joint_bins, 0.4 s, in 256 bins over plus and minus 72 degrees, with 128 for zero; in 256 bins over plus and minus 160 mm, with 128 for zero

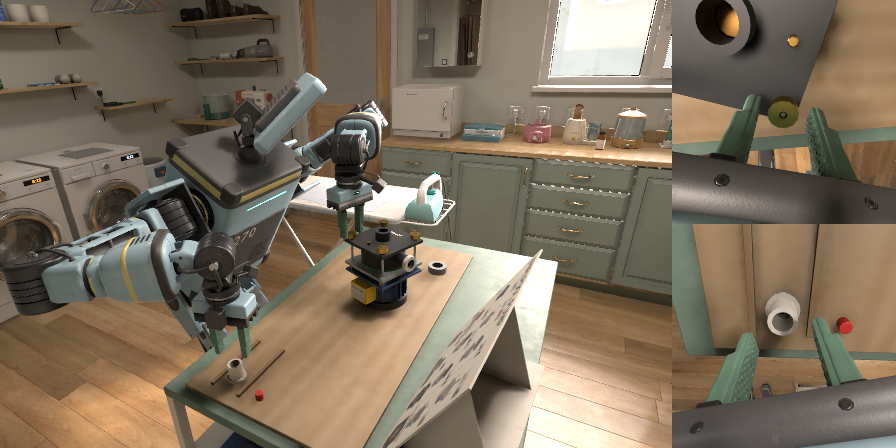R joints 148 82 -110 124 96 -94 116, 391 -398 91, 0 0 -100, 96 28 0, 48. L joints 153 8 -102 89 122 -85 57, 456 -19 207, 0 1 -100, -32 -95 -1, 40. Torso joints 361. Base. Camera 931 -845 633, -49 78 -39, 86 52 -5

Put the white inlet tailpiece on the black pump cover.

128 128 128 128 128 128 128 110 127 128 128 129 127 129 130 26 128 128 128 128
